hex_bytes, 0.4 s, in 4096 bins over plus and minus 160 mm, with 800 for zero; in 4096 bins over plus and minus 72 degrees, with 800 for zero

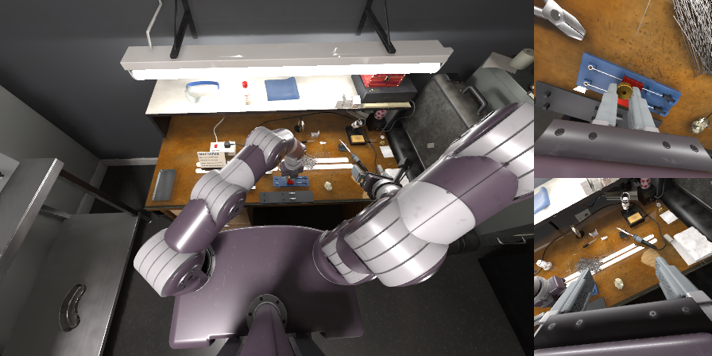R 354 591 336, 15 62 77, 96 9 -25, 94. L 104 822 444, -1 100 1, 97 1 23, 21. Base. Camera 869, 0 88 47, 100 0 0

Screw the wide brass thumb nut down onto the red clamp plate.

8008008008008008000008087FD7FC7FC801B52FFF800800800
